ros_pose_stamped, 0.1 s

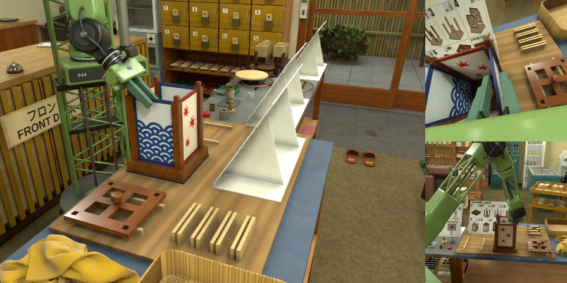R 874 8 229, 56 48 -67, 64 -76 -1, 20. Base. Camera 1764 -292 566, -79 43 -43, 47 88 1
pose: {position: {x: 0.8738, y: 0.0082, z: 0.2293}, orientation: {x: -0.859, y: -0.313, z: -0.379, w: 0.141}}
gripper: {position: 0.0200}
base: {forward: 0.0000, left: 0.0000, turn_left: 0.000}

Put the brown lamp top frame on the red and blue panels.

pose: {position: {x: 0.8737, y: 0.0082, z: 0.2297}, orientation: {x: -0.860, y: -0.313, z: -0.378, w: 0.141}}
gripper: {position: 0.0160}
base: {forward: 0.0001, left: -0.0001, turn_left: 0.000}
